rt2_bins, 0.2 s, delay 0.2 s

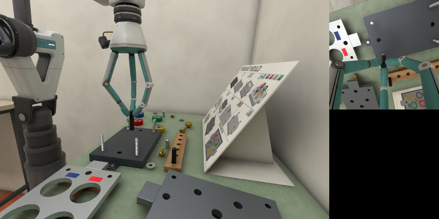R 540 -205 958, 1 0 -100, 72 69 1, 6, tips 0 -11 198, 7 4 198, -8 5 198. Base. Camera 700 -579 1066, -19 95 -24, 98 20 2

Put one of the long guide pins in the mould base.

0 127 127 124 128 128 128 250 128 128 128 128 128 128 128 128 128 128 128 128
